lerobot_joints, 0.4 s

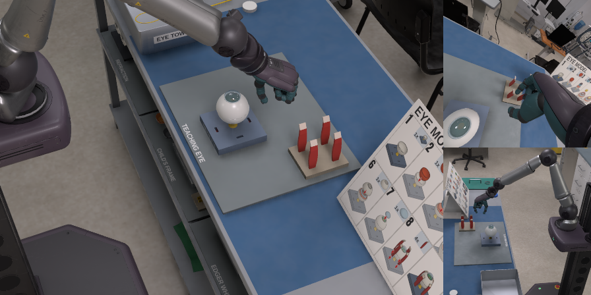R joints 36 30 13 98 9 17 -17, 581 -197 181, 0 7 -100, 96 -27 -2, 21, tips 15 22 124, 15 71 125, 7 44 74, -10 41 65, -22 40 59. Torso joints 735. Base. Camera 32 -1201 1295, 26 61 -75, 92 -39 -1
{"j1.pos": 35.6, "j2.pos": 30.5, "j3.pos": 13.0, "j4.pos": 98.0, "j5.pos": 9.3, "j6.pos": 17.4, "j7.pos": -17.4, "grip.pos": 22, "thumb_x.pos": 15.4, "thumb_y.pos": 22.0, "thumb_z.pos": 124.2, "index_x.pos": 14.9, "index_y.pos": 71.5, "index_z.pos": 125.4, "middle_x.pos": 6.6, "middle_y.pos": 44.0, "middle_z.pos": 74.0, "ring_x.pos": -9.8, "ring_y.pos": 41.0, "ring_z.pos": 65.1, "little_x.pos": -21.9, "little_y.pos": 40.0, "little_z.pos": 58.5, "t1.pos": 734.7, "forward.pos": 0.0, "left.pos": 0.0, "turn_left.pos": 0.0}

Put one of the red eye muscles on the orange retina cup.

{"j1.pos": 50.4, "j2.pos": 50.1, "j3.pos": 26.4, "j4.pos": 73.9, "j5.pos": 10.1, "j6.pos": 31.3, "j7.pos": -38.7, "grip.pos": 21, "thumb_x.pos": 15.5, "thumb_y.pos": 22.1, "thumb_z.pos": 124.2, "index_x.pos": 14.7, "index_y.pos": 71.6, "index_z.pos": 125.4, "middle_x.pos": 6.5, "middle_y.pos": 43.9, "middle_z.pos": 73.7, "ring_x.pos": -9.8, "ring_y.pos": 40.3, "ring_z.pos": 65.3, "little_x.pos": -20.9, "little_y.pos": 38.9, "little_z.pos": 59.5, "t1.pos": 734.7, "forward.pos": 0.0, "left.pos": 0.0, "turn_left.pos": 0.0}
